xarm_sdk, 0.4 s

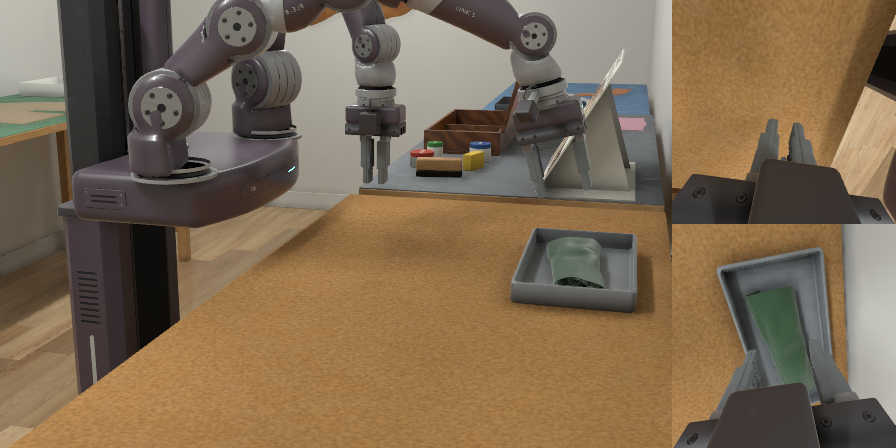R 625 -54 126, 24 6 -97, 97 -1 24, 56. L 297 98 92, -1 0 -100, -100 1 1, 15. Base. Camera 719 -1432 413, -30 92 -25, 95 31 -1
right.set_servo_cartesian([624.8, -54.0, 126.2, 165.9, -3.5, 90.3])
right.set_gripper_position(503)
left.set_servo_cartesian([296.9, 97.7, 92.4, 179.6, 0.3, -90.4])
left.set_gripper_position(139)
base.move(0.0, 0.0, 0.0)

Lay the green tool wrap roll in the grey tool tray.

right.set_servo_cartesian([595.9, -54.7, 164.9, 166.3, -3.4, 90.2])
left.set_servo_cartesian([296.9, 97.7, 92.5, 179.7, 0.3, -90.4])
